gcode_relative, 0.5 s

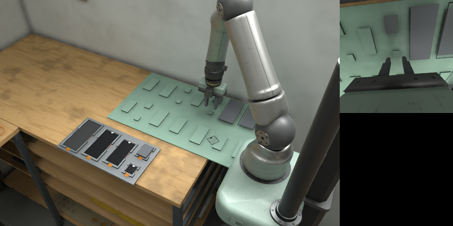R 342 -259 59, -1 0 -100, -100 0 1, 32. Base. Camera -19 728 990, 36 -63 -69, -87 -49 -1

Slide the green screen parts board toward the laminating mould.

G91 G1 X-0.1 Y-1.1 Z-23.7 A-0.2 B-0.5 C0.0 S32.3
